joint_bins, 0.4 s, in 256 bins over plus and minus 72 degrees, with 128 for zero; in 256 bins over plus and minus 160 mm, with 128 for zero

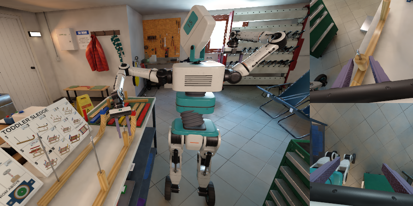R joints -2 131 33 110 -41 97 -143, 320 -300 366, 0 0 -100, 0 -100 0, 128. L joints 126 74 74 116 -112 -33 34, -320 429 97, -55 -32 -77, -50 87 0, 48. Torso joints 387. Base. Camera -974 122 602, 90 16 -40, 16 -99 -4

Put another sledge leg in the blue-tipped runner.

128 128 128 128 128 128 128 255 122 118 125 131 119 119 133 95 128 128 128 128
